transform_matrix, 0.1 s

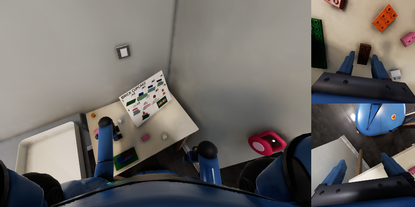R 215 -224 169, 0 0 -100, 0 100 0, 94. L 429 272 47, 0 0 -100, 92 39 0, 46. Base. Camera 102 -4 904, 58 -3 -82, -6 -100 0
right matrix: -1.000 0.000 0.000 0.215 0.000 1.000 0.000 -0.224 0.000 0.000 -1.000 0.169; gripper: 0.094
left matrix: -0.389 0.921 0.001 0.429 0.921 0.389 0.000 0.272 0.000 0.001 -1.000 0.047; gripper: 0.046
base: 0.000 0.000 0.000

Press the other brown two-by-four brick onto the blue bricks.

right matrix: -1.000 0.000 0.000 0.216 0.000 1.000 0.000 -0.224 0.000 0.000 -1.000 0.169
left matrix: -0.389 0.921 0.003 0.429 0.921 0.389 0.000 0.271 -0.001 0.003 -1.000 0.044
